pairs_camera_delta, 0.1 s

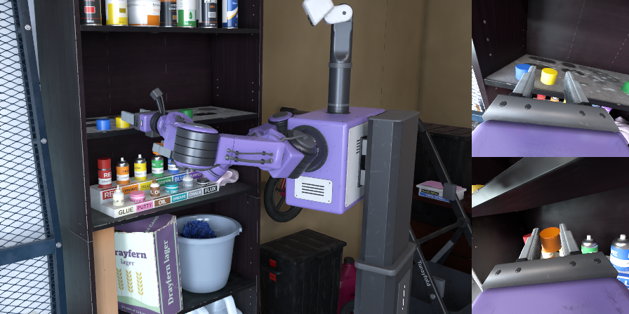R -255 -35 1777, -88 -33 33, 41 -19 89, 38. L -309 -128 1600, -71 -23 67, 71 -15 69, 55. Base. Camera 1422, 0 -98 -22

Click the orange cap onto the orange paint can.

R: position x=-55 y=+14 z=+3 rotation rx=+0.5 ry=-3.8 rz=+0.2 grip=-10 | L: position x=-10 y=-37 z=+6 rotation rx=+0.0 ry=-1.2 rz=-0.3
